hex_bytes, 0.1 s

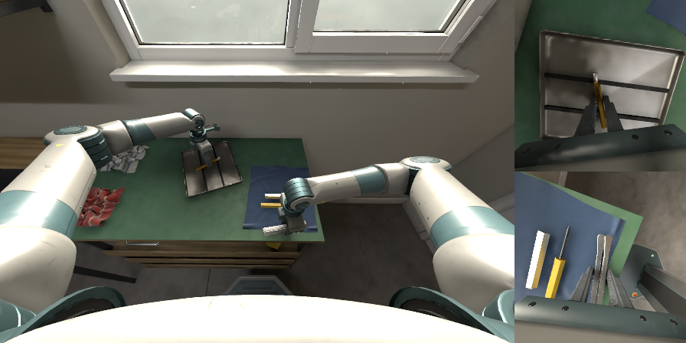R 114 674 242, 0 100 -1, 17 -1 -99, 34. L -249 665 567, 0 100 0, 59 0 -81, 18. Base. Head 0 52. Camera 689, 0 79 61, 100 0 0

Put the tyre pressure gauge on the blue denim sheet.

800800800800800800C1A805803801800800800E1E800800800800800
